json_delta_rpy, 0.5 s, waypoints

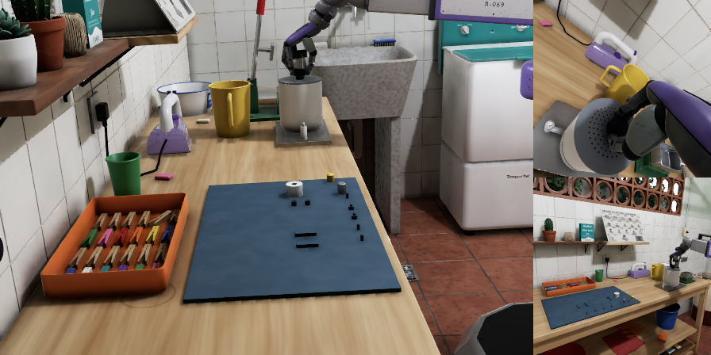R 486 -580 191, 0 2 -100, 76 -65 -1, 27, tips 15 23 122, 24 65 123, 7 66 124, -8 32 78, -18 32 70. Base. Camera 1528 1010 513, -47 -82 -32, -86 51 -6

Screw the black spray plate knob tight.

{"arm": {"position": {"x": -2.0, "y": -1.3, "z": 0.3}, "rotation": {"roll": -0.9, "pitch": 0.4, "yaw": -70.5}, "grip": 0.09, "thumb": {"thumb_x": 2.2, "thumb_y": 18.7, "thumb_z": -5.2}, "index": {"index_x": -1.5, "index_y": -11.7, "index_z": -2.1}, "middle": {"middle_x": -1.1, "middle_y": -9.2, "middle_z": -4.2}, "ring": {"ring_x": 0.1, "ring_y": -1.8, "ring_z": -6.9}, "little": {"little_x": 2.2, "little_y": -0.6, "little_z": -6.9}}, "base": {"forward": -0.2, "left": -0.1, "turn_left": 0.0}}
